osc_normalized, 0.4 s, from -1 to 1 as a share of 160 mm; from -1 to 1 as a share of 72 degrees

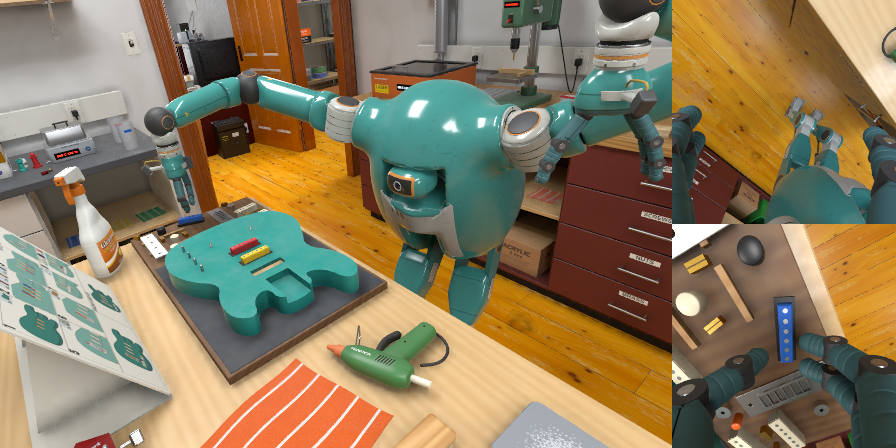R 418 -561 941, -2 -1 -100, -61 -79 2, 24, tips 0 -21 145, 12 20 147, -12 20 146. L 287 380 1134, 0 1 -100, 50 -87 0, 126, tips 0 75 145, 12 -74 147, -12 -74 147. Base. Camera 959 438 1397, -67 -57 -48, -60 79 -11

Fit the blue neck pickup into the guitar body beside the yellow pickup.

[-0.006, -0.015, -0.068, 0.000, 0.000, 0.000, 0.62, 0.000, 0.000, 0.000, 0.000, 0.000, 0.000, 0.000, 0.000, 0.000, 0.000, 0.000, 0.000, 0.000, 0.000, 0.000, -1.00, 0.000, 0.000, 0.000, 0.000, 0.000, 0.000, 0.000, 0.000, 0.000, 0.000, 0.000, 0.000]
